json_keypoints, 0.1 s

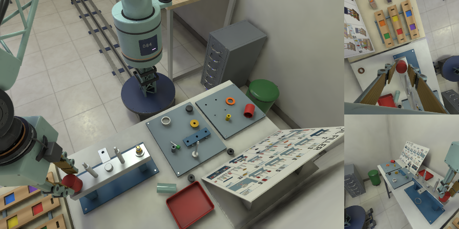R 840 -587 193, 0 0 -100, -90 45 0, 47. Base. Camera 1126 -412 764, -48 28 -83, 51 86 0
{"arm": {"points": [839.8, -587.1, 313.4, 870.0, -602.2, 193.5, 809.9, -572.3, 193.4]}, "base": [0.0, 0.0, 0.000]}

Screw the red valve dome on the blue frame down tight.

{"arm": {"points": [839.7, -587.1, 313.6, 873.2, -591.0, 193.7, 806.6, -583.4, 193.5]}}
